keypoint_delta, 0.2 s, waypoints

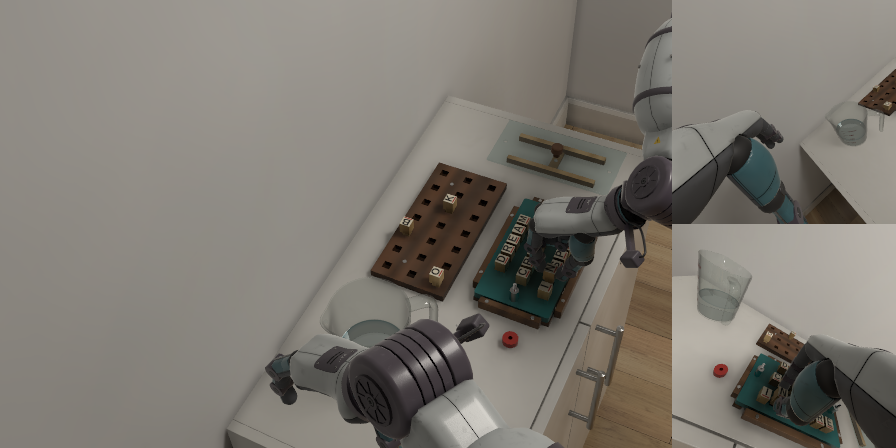R 227 1178 910, -9 100 3, -84 -9 54, 4, tips 21 41 153, 24 74 155, 9 55 78. L -77 935 527, -1 100 -1, 76 0 -65, 119, tips 22 14 152, 30 -130 154, 6 -130 154. Camera 1242, -7 75 65, 100 9 0

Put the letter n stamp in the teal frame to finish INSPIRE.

R500504500496500503504501498t501510498i502491498m500500500 L500500500
